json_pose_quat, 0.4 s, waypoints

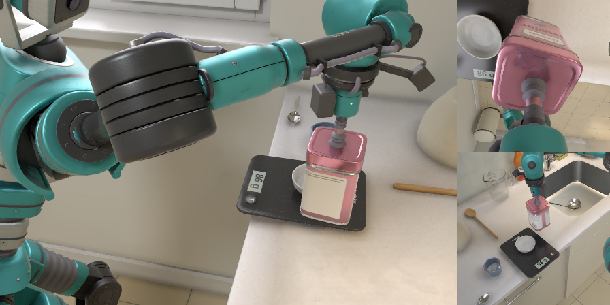R 372 -402 1091, -1 0 -100, -37 -93 1, 0. Camera -34 -770 1458, 43 69 -59, 85 -53 0
{"arm": {"position": [0.372, -0.402, 1.091], "rotation": [0.002, 0.982, -0.187, -0.003], "gripper": 0.000}}

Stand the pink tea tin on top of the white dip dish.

{"arm": {"position": [0.421, -0.329, 1.086], "rotation": [0.000, 0.982, -0.188, -0.001]}}
